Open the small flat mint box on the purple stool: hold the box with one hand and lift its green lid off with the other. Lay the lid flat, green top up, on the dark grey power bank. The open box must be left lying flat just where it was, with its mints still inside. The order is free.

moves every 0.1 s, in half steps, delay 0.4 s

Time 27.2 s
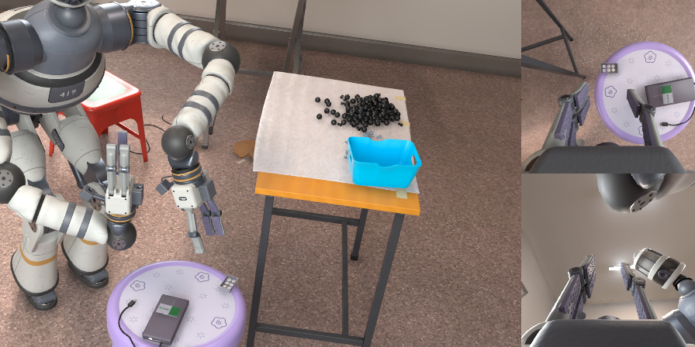C534 R448698567500400500500500600042e386730572 L495751564532594485460499408063e495678635

hold
hold
hold
hold
hold
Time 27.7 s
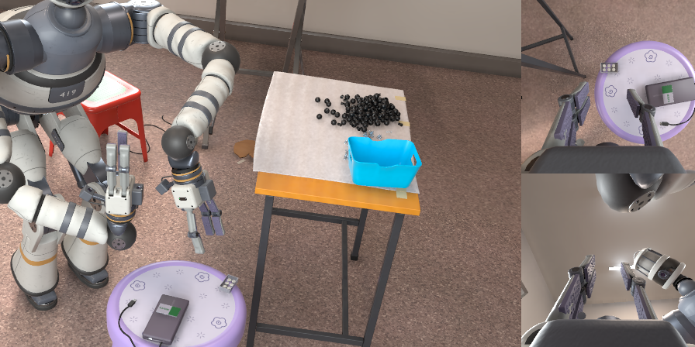C534 R448698567500400500500500600042e386730572 L495751564532594486460500408063e495678635

hold
hold
hold
hold
hold
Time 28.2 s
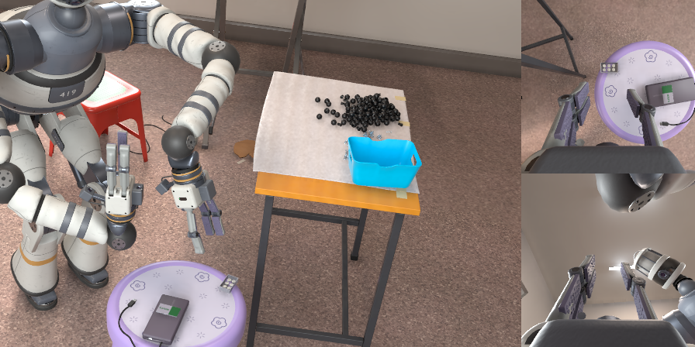C534 R448698567500400500500500600042e386730572 L495751564532594486460500408063e495678635

done
